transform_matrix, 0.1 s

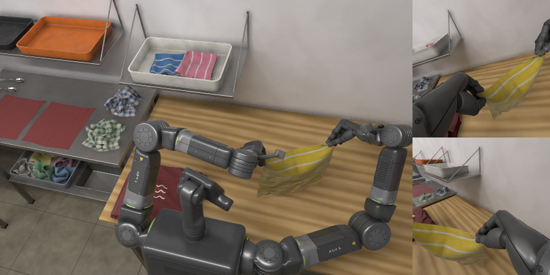R 495 -366 311, -20 58 -79, 91 41 7, 0, tips 14 42 126, 20 51 126, 4 49 126, -12 47 122, -27 49 109. L 368 -159 310, 15 -28 -95, -96 -27 -7, 0, tips 15 -45 122, 22 -58 125, 4 -54 123, -13 -52 122, -28 -54 109. Base. Camera -302 -249 1293, 58 24 -78, 27 -96 -10
right matrix: -0.360 0.912 -0.199 0.495 0.706 0.405 0.581 -0.366 0.610 0.068 -0.789 0.311; gripper: 0.000; thumb: 0.014 0.042 0.126; index: 0.020 0.051 0.126; middle: 0.004 0.049 0.126; ring: -0.012 0.047 0.122; little: -0.027 0.049 0.109
left matrix: 0.241 -0.959 0.146 0.368 -0.921 -0.274 -0.277 -0.159 0.306 -0.067 -0.950 0.310; gripper: 0.000; thumb: 0.015 -0.045 0.122; index: 0.022 -0.058 0.125; middle: 0.004 -0.054 0.123; ring: -0.013 -0.052 0.122; little: -0.028 -0.054 0.109
base: 0.000 0.000 0.000

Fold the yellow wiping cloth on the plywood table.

right matrix: -0.360 0.911 -0.199 0.495 0.706 0.406 0.580 -0.366 0.610 0.069 -0.790 0.311; thumb: 0.017 0.068 0.115; index: 0.019 0.036 0.120; middle: 0.005 0.040 0.122; ring: -0.012 0.048 0.122
left thumb: 0.018 -0.057 0.116; index: 0.021 -0.047 0.121; middle: 0.004 -0.053 0.123
